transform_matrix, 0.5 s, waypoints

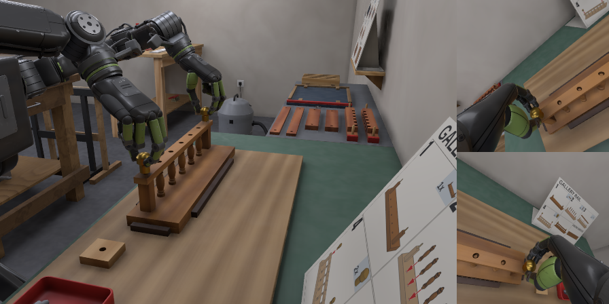R 529 -161 1006, 0 1 -100, 92 -38 0, 19, tips 13 29 124, 24 63 125, 6 63 125, -10 40 60, -21 39 54. L 565 178 1006, 0 1 -100, -99 14 0, 17, tips 16 -31 124, 24 -64 125, 5 -62 124, -9 -40 59, -21 -39 53. Base. Camera 763 -737 1243, -14 92 -36, 99 15 0
right matrix: 0.381 0.925 0.002 0.529 0.924 -0.381 0.007 -0.161 0.008 -0.001 -1.000 1.006; gripper: 0.019; thumb: 0.013 0.029 0.124; index: 0.024 0.063 0.125; middle: 0.006 0.063 0.125; ring: -0.010 0.040 0.060; little: -0.021 0.039 0.054
left matrix: -0.137 -0.991 -0.003 0.565 -0.991 0.137 0.006 0.178 -0.005 0.004 -1.000 1.006; gripper: 0.017; thumb: 0.016 -0.031 0.124; index: 0.024 -0.064 0.125; middle: 0.005 -0.062 0.124; ring: -0.009 -0.040 0.059; little: -0.021 -0.039 0.053
base: 0.000 0.000 0.000

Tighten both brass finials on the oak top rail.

right matrix: 0.982 0.191 0.002 0.529 0.191 -0.982 0.001 -0.160 0.002 -0.001 -1.000 1.006; gripper: 0.005; thumb: 0.017 0.038 0.122; index: 0.023 0.061 0.124; middle: 0.006 0.060 0.124; ring: -0.010 0.041 0.057; little: -0.021 0.041 0.051
left matrix: -0.902 -0.432 0.001 0.567 -0.432 0.902 0.004 0.178 -0.003 0.004 -1.000 1.005; gripper: 0.003; thumb: 0.015 -0.043 0.120; index: 0.023 -0.057 0.123; middle: 0.006 -0.058 0.122; ring: -0.010 -0.041 0.057; little: -0.021 -0.041 0.051
